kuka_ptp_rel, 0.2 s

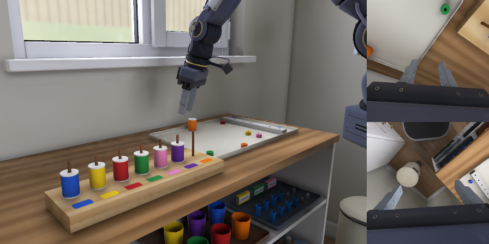R joints -45 27 -9 102 -13 64 43, 377 -10 292, 0 0 -100, 0 100 0, 110. L joints 41 25 -16 101 -17 25 23, 323 592 129, 11 23 -97, -90 44 0, 44. Torso joints 541. Base. Camera -527 665 289, 97 -8 -23, -8 -100 0

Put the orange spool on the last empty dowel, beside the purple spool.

L: PTP_REL {A1 -2.81, A2 4.27, A3 1.72, A4 -4.95, A5 -0.81, A6 1.89, A7 -0.98}
